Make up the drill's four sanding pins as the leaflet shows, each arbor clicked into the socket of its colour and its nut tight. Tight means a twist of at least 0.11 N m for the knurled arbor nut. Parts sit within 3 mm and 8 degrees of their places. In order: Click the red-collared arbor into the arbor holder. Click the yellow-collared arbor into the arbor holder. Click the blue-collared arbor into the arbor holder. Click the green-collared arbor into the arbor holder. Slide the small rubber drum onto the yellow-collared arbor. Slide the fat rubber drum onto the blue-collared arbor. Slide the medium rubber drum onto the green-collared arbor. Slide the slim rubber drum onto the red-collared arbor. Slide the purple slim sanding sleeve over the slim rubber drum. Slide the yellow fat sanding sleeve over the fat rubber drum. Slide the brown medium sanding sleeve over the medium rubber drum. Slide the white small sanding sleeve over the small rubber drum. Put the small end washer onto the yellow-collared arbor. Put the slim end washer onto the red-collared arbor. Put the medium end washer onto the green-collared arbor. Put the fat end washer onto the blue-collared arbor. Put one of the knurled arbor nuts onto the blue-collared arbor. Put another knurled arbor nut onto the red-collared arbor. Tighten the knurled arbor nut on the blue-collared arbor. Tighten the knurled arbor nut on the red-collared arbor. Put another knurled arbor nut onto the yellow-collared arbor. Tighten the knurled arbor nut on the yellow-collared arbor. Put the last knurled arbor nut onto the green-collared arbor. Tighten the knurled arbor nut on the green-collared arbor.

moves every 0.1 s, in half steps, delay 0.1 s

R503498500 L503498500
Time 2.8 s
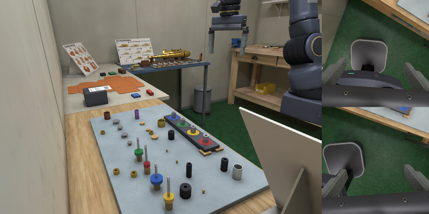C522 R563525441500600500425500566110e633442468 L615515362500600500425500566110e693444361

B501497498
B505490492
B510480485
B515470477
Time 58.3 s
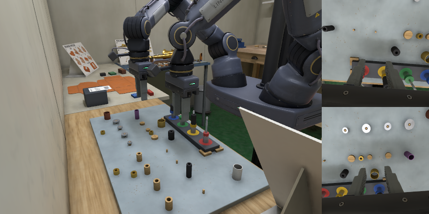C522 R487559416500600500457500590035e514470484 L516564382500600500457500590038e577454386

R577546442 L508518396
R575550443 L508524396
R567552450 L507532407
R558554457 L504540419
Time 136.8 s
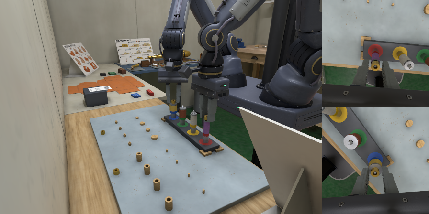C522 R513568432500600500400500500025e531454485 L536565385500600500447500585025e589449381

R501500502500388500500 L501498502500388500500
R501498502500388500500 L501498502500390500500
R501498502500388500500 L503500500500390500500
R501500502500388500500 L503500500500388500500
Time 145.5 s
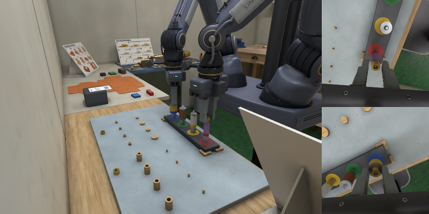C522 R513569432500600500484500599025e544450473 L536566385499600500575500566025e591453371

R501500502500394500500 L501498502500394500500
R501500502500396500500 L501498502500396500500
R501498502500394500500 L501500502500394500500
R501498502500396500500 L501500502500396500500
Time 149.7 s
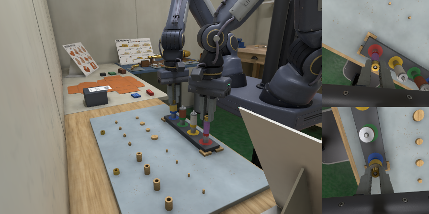C522 R514569432500600500403500477014e531454484 L536565385500600500429500570014e589449384

R501498502500604500500 L503500500500604500500
R501498502500604500500 L503500500500602500500
R501498502500606500500 L503500500498606501500
R501498502500604500500 L503500500498606501500
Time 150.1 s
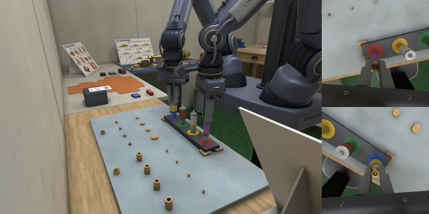C522 R513569432500600500415500552014e536452480 L536566385500600500499500600014e590450377

R503498500500604500500 L503500500500604500500
R503498500500606500500 L503500500500606500500
R503498500500606500500 L503500500500606500500
R503498500500606500500 L503500500498606501500
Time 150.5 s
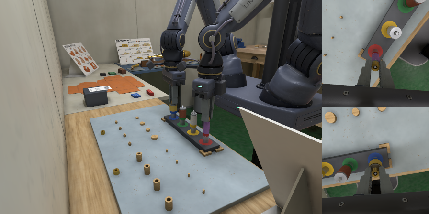C522 R513569432500600500476500597014e542450474 L536566385500600500569500572014e591452372

R503498500500604500500 L503500500498604501500
R503498500500604500500 L503498500500606500500
R503498500500604500500 L503498500500606500500
R503498500500608500500 L503498500500606500500
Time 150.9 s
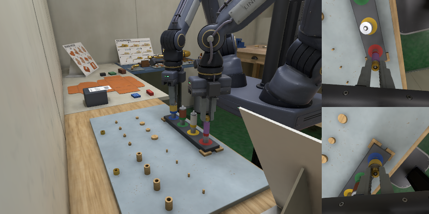C522 R513569432500600500551500586014e548450468 L536566385500600500600500502014e592455366

R503498500500604500500 L503498500500604500500
R502498499500598500500 L503498500498600501500
R502498499500584500500 L501498502498586501500
R502498499500574500500 L501498502500574500500
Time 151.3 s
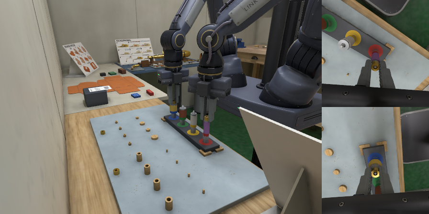C522 R514569432500600500596500528014e555450462 L536566385499600500574500433014e593457362

R501498502501570502500 L503498500500570500500
R501498502501554502500 L501498502500554500500
R503498503500526500500 L503500500500526500500
L501500502500506500500
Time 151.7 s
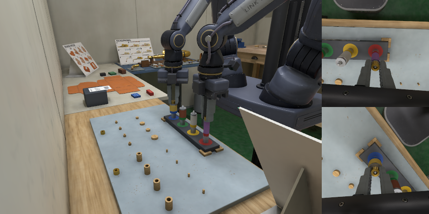C522 R513569432500600500598500479015e560452457 L536566385499600500534500406014e593460358

R503498503500500500500
hold
R503498503500514500500 L501500502500514500500
R503498503500538500500 L501500502500538500500
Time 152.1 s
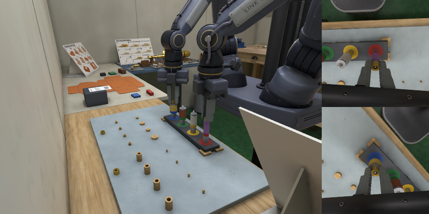C522 R513569432500600500597500475015e560452456 L536566385499600500530500405014e593460358

R503498503500556500500 L501500502500556500500
R503498500500562500500 L501500502500562500500
R503498500500550500500 L501498502500550500500
R503498500500524500500 L501498502500526500500
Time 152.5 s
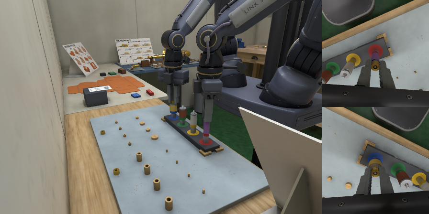C522 R513569432500600500580500440014e563453453 L536566385500600500492500400015e593461356

hold
hold
R503498500500502500515 L501498502498500501514
hold
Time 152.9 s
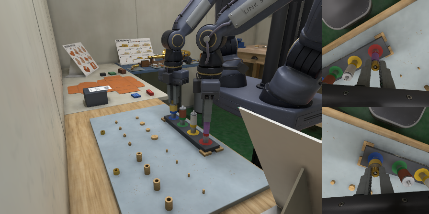C522 R513569432500600500576500435014e564454452 L536566385500600500485500401014e593462355

hold
hold
hold
L501500502
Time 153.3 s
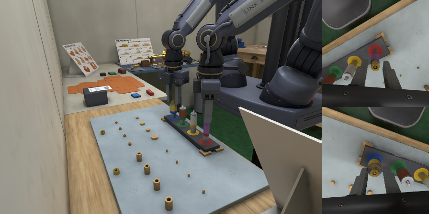C522 R514569432500600500576500435029e565454452 L536565385500600500485500401028e593462355

R498498501500492500500 L501496502500494500500
R494484500500458500500 L501482502500460500500
R486472499500420500500 L496466498500422500500
R467472492499402498500 L478462493500402500500
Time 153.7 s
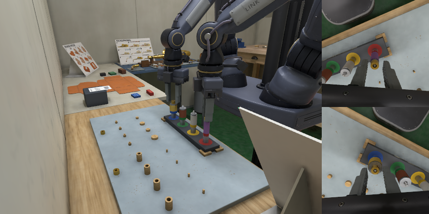C522 R513567431500600500587500452029e564453453 L536563384499600500505500400028e594461356

R446478483499398498500 L459470483500398500500
R431490478500400500500 L440488473500400500500
R421498476500398500500 L425500465500398500500
R420508474500400500500 L419510464500402500500
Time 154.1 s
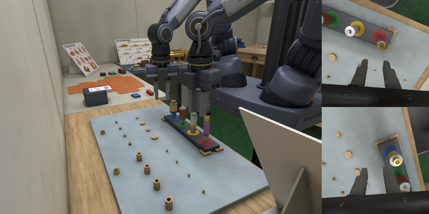C522 R500563427500600501597500525029e552453459 L526559380500600500572500430028e591459360

R417512474498398501500 L418516463500400500500
R417516474498396501500 L418522463500398500500
R420518474500398500500 L418524463498400501500
R422520475500400500500 L420528463498400501500
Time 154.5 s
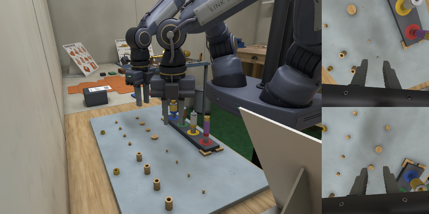C522 R482566421500600500553500585029e535461460 L508563371500600500600500498029e578465363

R422522475500400500500 L422530465498400501500
R421526473498398501500 L420534463498398501500
R425528475497400500500 L422534465500402500500
R427530476500400500500 L425536465500402500500
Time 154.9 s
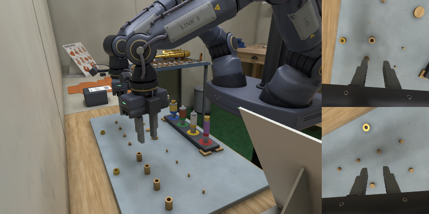C522 R465572415500600500481500598029e520474460 L490570363500600500574500567029e563476367

R428534478500400500500 L427540468498402501500
R435536480498398501500 L434544470498400501500
R447536482498398501500 L445542473498400501500
R470532489498398501500 L464538483498400501500
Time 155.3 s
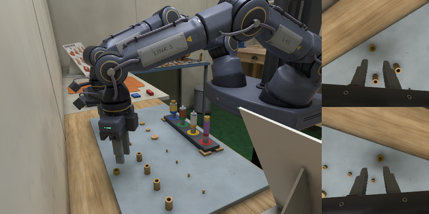C522 R450580410500600500419500559029e509494458 L475579356501600500510500599028e549494372

R486530496498404501500 L483532493498406501500
R497514500500442503500 L496516498498442501500
hold
R503498500
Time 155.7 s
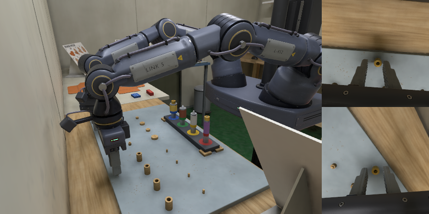C522 R447585409500600500400500508029e506505457 L471585354500600500457500590028e544506375

R501498502500500500500
L504500502
hold
hold
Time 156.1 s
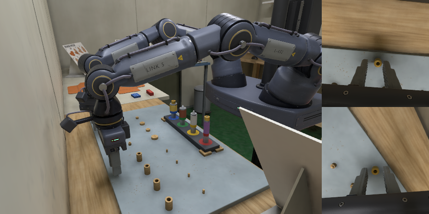C522 R447585409500600500400500508029e506505457 L471585354500600500457500590028e544506375

hold
hold
hold
L506498500
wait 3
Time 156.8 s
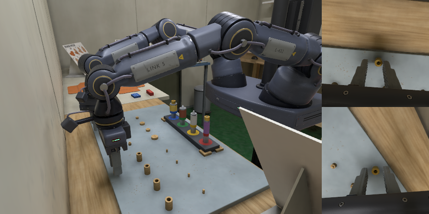C522 R447585409500600500400500508029e506505457 L471585354500600500457500590028e545505374

L501478502
L501464504
L499482508
L501520510
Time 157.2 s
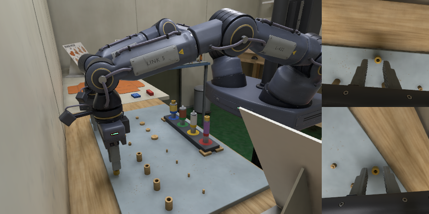C522 R447585409500600500400500508029e506505457 L471580354500600500457500590028e545503375

L501542507
L503544503
L503526500
hold
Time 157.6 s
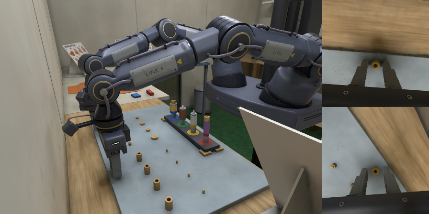C522 R447585409500600500400500508029e506505457 L471589355500600500457500590028e544507375

hold
hold
L503498503501498502471
hold
L503498500500500500500
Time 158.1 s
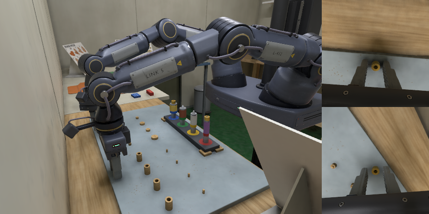C522 R447585409500600500400500508029e506505457 L471589355500600500457500590028e544508375

hold
hold
hold
L505488503
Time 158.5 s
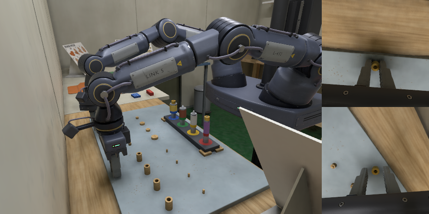C522 R447585409500600500400500508029e506505457 L470589355500600500457500590015e544508375

L507470505
L517454514500480500500
L536446527500446500500
L551442538500422500500
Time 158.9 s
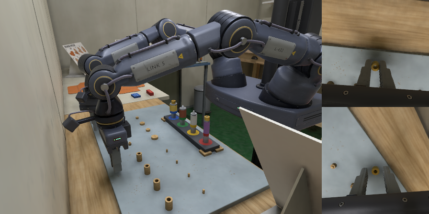C522 R447585409500600500400500508029e506505457 L472584356500600500452500588015e545502375

L562446547500414500500e540402516
L569452552500412500500
L570458553502414499500
L570460553502414499500
